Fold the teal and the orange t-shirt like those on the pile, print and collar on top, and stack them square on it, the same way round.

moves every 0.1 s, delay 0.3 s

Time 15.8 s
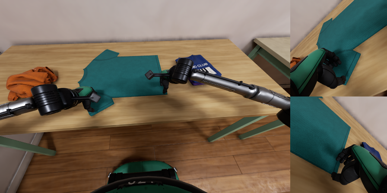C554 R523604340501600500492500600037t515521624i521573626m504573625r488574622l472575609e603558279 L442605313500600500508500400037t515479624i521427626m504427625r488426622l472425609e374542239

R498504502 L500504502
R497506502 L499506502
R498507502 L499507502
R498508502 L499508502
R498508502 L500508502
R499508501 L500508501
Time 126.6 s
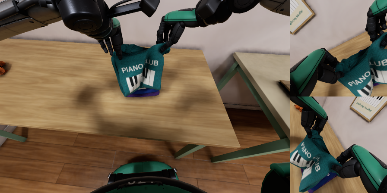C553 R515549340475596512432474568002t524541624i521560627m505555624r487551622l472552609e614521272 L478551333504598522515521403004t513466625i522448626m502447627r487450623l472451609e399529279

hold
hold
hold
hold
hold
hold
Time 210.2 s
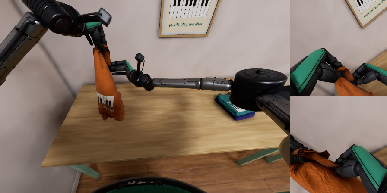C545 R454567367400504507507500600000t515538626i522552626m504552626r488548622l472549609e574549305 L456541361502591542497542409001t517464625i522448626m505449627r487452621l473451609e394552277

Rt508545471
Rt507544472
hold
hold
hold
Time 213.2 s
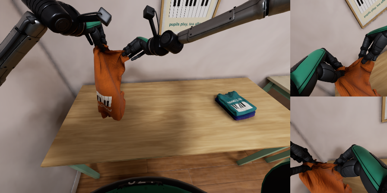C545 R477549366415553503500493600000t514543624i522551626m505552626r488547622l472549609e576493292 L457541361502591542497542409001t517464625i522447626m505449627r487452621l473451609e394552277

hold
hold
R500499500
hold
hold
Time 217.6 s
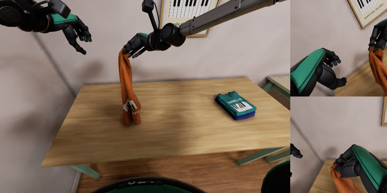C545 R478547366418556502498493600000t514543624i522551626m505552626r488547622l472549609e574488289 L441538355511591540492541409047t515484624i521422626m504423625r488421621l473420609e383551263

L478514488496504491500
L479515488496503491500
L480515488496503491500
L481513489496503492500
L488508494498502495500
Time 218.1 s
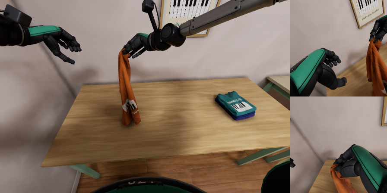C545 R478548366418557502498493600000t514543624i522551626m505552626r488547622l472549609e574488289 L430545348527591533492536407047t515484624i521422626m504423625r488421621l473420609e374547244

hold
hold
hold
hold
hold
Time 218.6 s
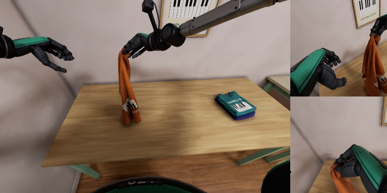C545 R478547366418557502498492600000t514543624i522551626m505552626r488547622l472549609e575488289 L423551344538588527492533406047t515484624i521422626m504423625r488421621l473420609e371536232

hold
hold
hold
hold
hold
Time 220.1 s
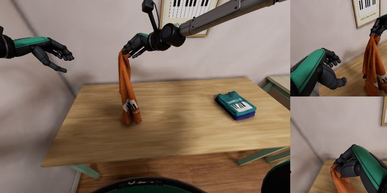C545 R478548366418557502498493600000t514543624i522551626m505552626r488547622l472549609e574488289 L423551344538588527492532406047t515484624i521422626m504423625r488421621l473420609e371537231

hold
hold
hold
hold
hold
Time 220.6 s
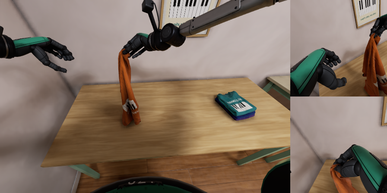C545 R478548366418557502498493600000t514543624i522551626m505552626r488547622l472549609e574488289 L423551344538588527492532406047t515484624i521422626m504423625r488421621l473420609e371537232

hold
hold
hold
hold
hold
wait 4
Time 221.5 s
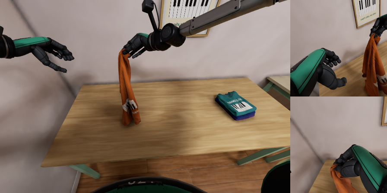C545 R478548366418557502498493600000t514543624i522551626m505552626r488547622l472549609e574488289 L423551344538588527492532406047t515484624i521422626m504423625r488421621l473420609e371537231

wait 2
R497499497501498499500
R490498490502493497500
R482496481503487494500
R478492473505482491500
R478487468507478489500
R483483469510477489500e513513505
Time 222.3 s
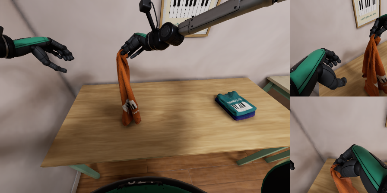C545 R475547362419559498490491599000t514543624i522551626m505552626r488547622l472549609e575489289 L423551344538588527492532406047t515484624i521422626m504423625r488421621l473420609e371537231

R493480476512478489500e518520507
R504478484513481489500e521525508
R514477493513484490500e522527507
R523478501513488491500e522529506
R530480508514491491500e522532505
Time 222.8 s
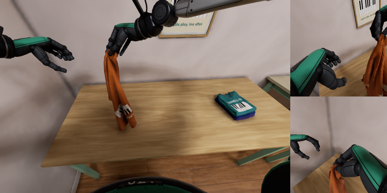C545 R467540347438576481451481585000t514544624i523551626m505553626r488547622l472549609e579493292 L423551344538588527492532406047t515484624i521422626m504423625r488421621l473420609e372537232

R536481513514494492500e521532503
R541482517513498493500e520527499
R544484519511501494500e519523496
R544487519510503494500e516521496
R539490516508503495500e514518495
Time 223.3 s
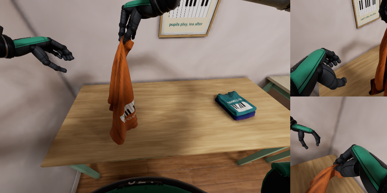C545 R483529350455589493433471568000t514544624i523551626m505553626r488547622l472549609e591509294 L423551344538588527492532406047t515484624i521422626m504423625r488421621l473420609e371537231

R531493512506503496500e510513496
R521496508503503498500e507509497
R509498504501501499500
R502499501501500499500
hold
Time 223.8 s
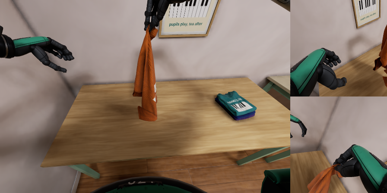C545 R503524360463592510434466567000t514544624i523551626m505553626r488547622l472549609e599519292 L423551344538588527492532406047t515484624i521422626m504423625r488421621l473420609e371537232

hold
hold
hold
hold
hold
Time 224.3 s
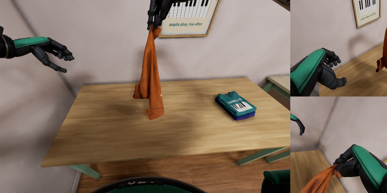C545 R505524361464593511434466567000t514544624i523551626m505553626r488547622l472549609e600520291 L423551344538588527492532406047t515484624i521422626m504423625r488421621l473420609e371537231

hold
hold
hold
hold
hold
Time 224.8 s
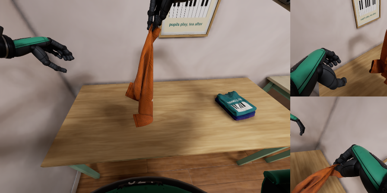C545 R505524360464593511434466567000t514544624i523551626m505553626r488547622l472549609e600520291 L423551344538588527492532406047t515484624i521422626m504423625r488421621l473420609e371537231

hold
hold
hold
hold
hold
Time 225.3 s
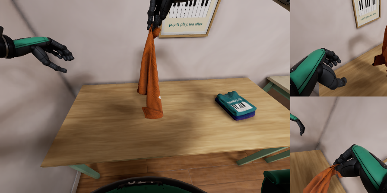C545 R505524360464593511434466567000t514544624i523551626m505553626r488547622l472549609e600520291 L423551344538588527492532406047t515484624i521422626m504423625r488421621l473420609e371537231

hold
hold
hold
hold
hold
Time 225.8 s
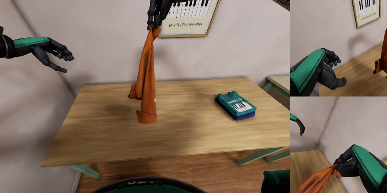C545 R505524360464593511434466567000t514544624i523551626m505553626r488547622l472549609e600520291 L423551344538588527492532406047t515484624i521422626m504423625r488421621l473420609e371537231

hold
hold
hold
hold
hold
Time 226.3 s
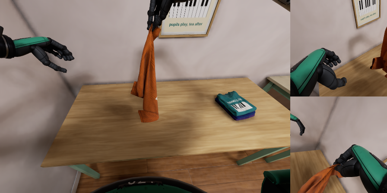C545 R505524360464593511434466567000t514544624i523551626m505553626r488547622l472549609e600520291 L423551344538588527492532406047t515484624i521422626m504423625r488421621l473420609e371537231

hold
hold
hold
hold
hold
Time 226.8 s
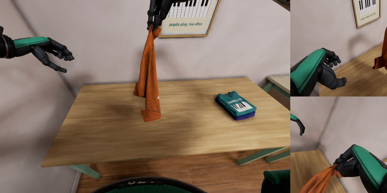C545 R505524360464593511434466567000t514544624i523551626m505553626r488547622l472549609e600520291 L423551344538588527492532406047t515484624i521422626m504423625r488421621l473420609e371537231

hold
hold
hold
hold
hold
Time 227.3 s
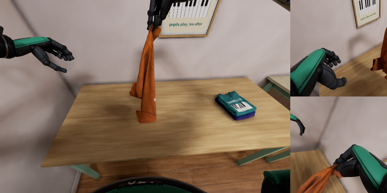C545 R505524360464593511434466567000t514544624i523551626m505553626r488547622l472549609e600520291 L423551344538588527492532406047t515484624i521422626m504423625r488421621l473420609e371537231

hold
hold
hold
hold
hold
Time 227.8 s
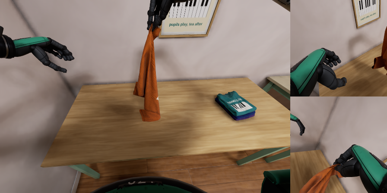C545 R505524360464593511434466567000t514544624i523551626m505553626r488547622l472549609e600520291 L423551344538588527492532406047t515484624i521422626m504423625r488421621l473420609e371537231

hold
hold
hold
hold
hold
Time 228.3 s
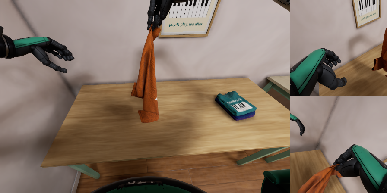C545 R505524360464593511434466567000t514544624i523551626m505553626r488547622l472549609e600520291 L423551344538588527492532406047t515484624i521422626m504423625r488421621l473420609e371537231

hold
hold
hold
hold
hold
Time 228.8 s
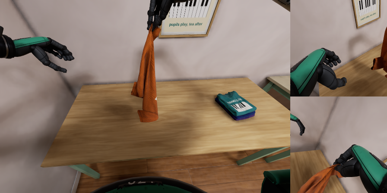C545 R505524360464593511434466567000t514544624i523551626m505553626r488547622l472549609e600520291 L423551344538588527492532406047t515484624i521422626m504423625r488421621l473420609e371537231

hold
hold
hold
hold
hold
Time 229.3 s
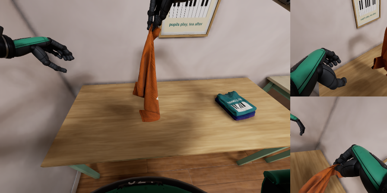C545 R505524360464593511434466567000t514544624i523551626m505553626r488547622l472549609e600520291 L423551344538588527492532406047t515484624i521422626m504423625r488421621l473420609e371537231

hold
hold
hold
hold
hold
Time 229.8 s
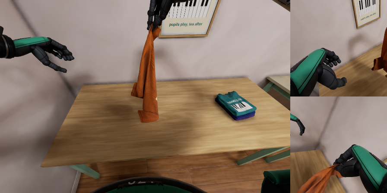C545 R505524360464593511434466567000t514544624i523551626m505553626r488547622l472549609e600520291 L423551344538588527492532406047t515484624i521422626m504423625r488421621l473420609e371537231

hold
hold
hold
hold
hold
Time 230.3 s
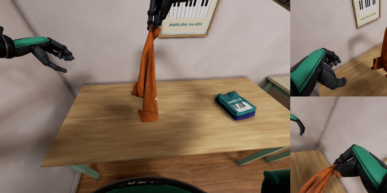C545 R505524360464593511434466567000t514544624i523551626m505553626r488547622l472549609e600520291 L423551344538588527492532406047t515484624i521422626m504423625r488421621l473420609e371537231

hold
hold
hold
hold
hold
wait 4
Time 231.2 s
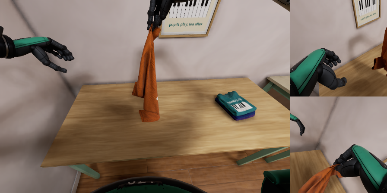C545 R505524360464593511434466567000t514544624i523551626m505553626r488547622l472549609e600520291 L423551344538588527492532406047t515484624i521422626m504423625r488421621l473420609e371537231

hold
hold
hold
hold
hold
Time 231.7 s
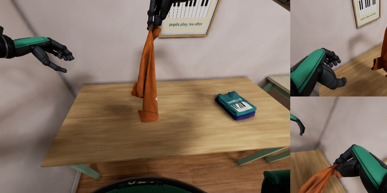C545 R505524360464593511434466567000t514544624i523551626m505553626r488547622l472549609e600520291 L423551344538588527492532406047t515484624i521422626m504423625r488421621l473420609e371537231

R500499500500499500500 L502500501499501499500
R500499500500497500500 L505501503498501498500
R499500501500496499500 L506502506498501497500
R499500501500496499500 L506503507498501497500
R499500501501495499500 L507503507497502497500
R499499501501495499500 L508503507497502497500
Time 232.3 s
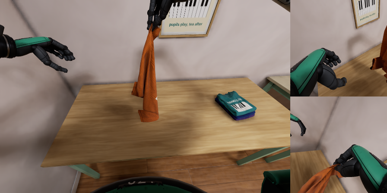C545 R505524360463593510433466566000t514544624i523551626m505553626r488547622l472549609e600521292 L424551344540588526492531405047t515484624i521422626m504423625r488421621l473420609e372539234

R499499500500494500500 L509504508497502497500
R499499500500494500500 L510504508497502497500
R499500501501494499500 L511504508496503496500
R498500501501493499500 L511505508496503496500
R498499502501492499500 L511505509496503496500
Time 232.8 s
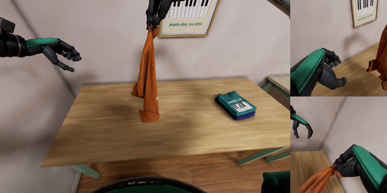C545 R504524361464593507426467559000t514544624i523551626m505553626r488547622l472549609e598522293 L429553348546587520490527404047t515484624i521422626m504423625r488421621l473420609e374548242

R498499502501492499500 L511505509496503496500
R498500501501492499500 L512505508496503495500
R499500501501492499500 L513506507496503495500
R498499501501492499500t508540474 L514506507496503495500
R498499501500492499500 L514507507496503495500
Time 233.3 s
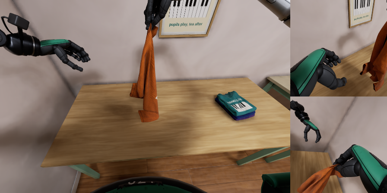C545 R503524362465593504419467548000t514544624i523551626m505553626r488547622l472549609e594523296 L435556353553584510487520403047t515484624i521422626m504423625r488421621l473420609e379555251

R498500501500492499500 L514507506496503495500
R498500501501492499500 L514506505496503495500
R498500501501492499500 L514507504496504494500
R498499501501492498500 L514507503496504494500
R498499501501491498500 L514507503496503495500
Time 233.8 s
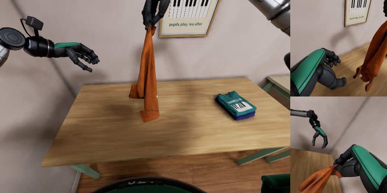C545 R502524362466594500412468535000t514545623i523551626m505554626r488547622l472549609e589524299 L442559356561579500483514403047t515484624i521422626m504423625r488421621l473420609e383559259

R498499502501491499500t508540474 L514507503496503495500
R498500502501492499500 L514507503496504495500
R498500501501492499500e489495503 L514507502496504495500
R499499501501492499500 L514507502496504495500
R498499501501493499500 L513507502496503495500
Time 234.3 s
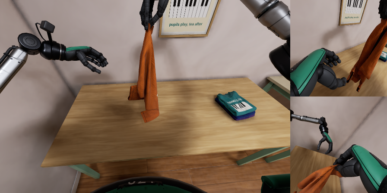C545 R501524363469595497407470520000t513545623i523550626m505554626r488547622l472549609e583523302 L450563358568572490477508403047t515484624i521422626m504423625r488421621l473420609e388563264

R498499501501493499500 L513506502497503495500
R498500500501493499500 L512507502497503495500
R498500500501493499500 L512506501497503495500
R498499501501494499500 L511506501497503496500
R499499501500494499500 L510506501497503496500
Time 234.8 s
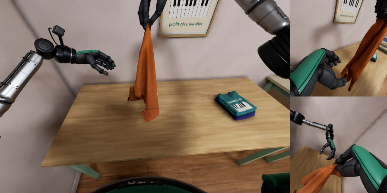C545 R500523364471596494404472506000t513545623i522550626m505554626r488547622l472549609e576521304 L458566359574564480471504404047t515484624i521422626m504423625r488421621l473420609e394566269

R499500501500494499500 L510505501498503496500
R499500501501495500500 L509505501498502497500
R499499500501496500500 L508505501498502497500
R499499500500496499500 L507504500498502497500
R499499500500497499500 L506503500498502498500
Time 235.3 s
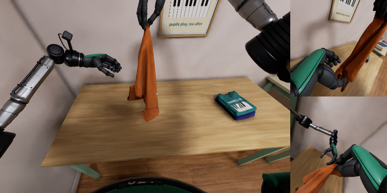C545 R500523364474596492404473494000t513545623i522550626m505555627r488547622l472549609e569519306 L464570359578557472465501406047t515484624i521422626m504423625r488421621l473420609e398569272

L503501500
hold
hold
hold
hold
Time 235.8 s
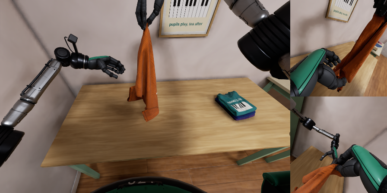C545 R499523365475596491404474488000t513545623i522550626m505555627r488547622l472549609e564518306 L468571360579553468462500407047t515484624i521422626m504423625r488421621l473420609e401570274

hold
R501499500 L500500500
hold
hold
R500500499
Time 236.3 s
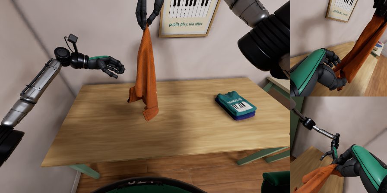C545 R499523365475596491404474488000t513545623i522550626m505555627r488547622l472549609e564518306 L468571360579553468462500407047t515484624i521422626m504423625r488421621l473420609e401570274

hold
hold
hold
hold
hold
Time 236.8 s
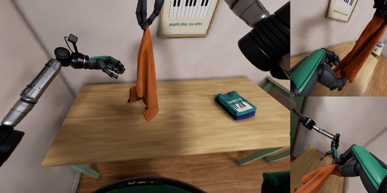C545 R499523364475596491404474488000t513545623i522550626m505555627r488547622l472549609e564518306 L468571360579553468463500407047t515484624i521422626m504423625r488421621l473420609e401570274

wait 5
L501500500i500501500l500501500
L503501501500502500500t500495500i500505500m500504500r500505500l500505500
L506502503500503500500
L508503505500505500500i500504500m500505500r500505500l500504500
L509505506500506500500t500496499i500503499m500501500
L511505507501506500500t501486497i500508498m500503499
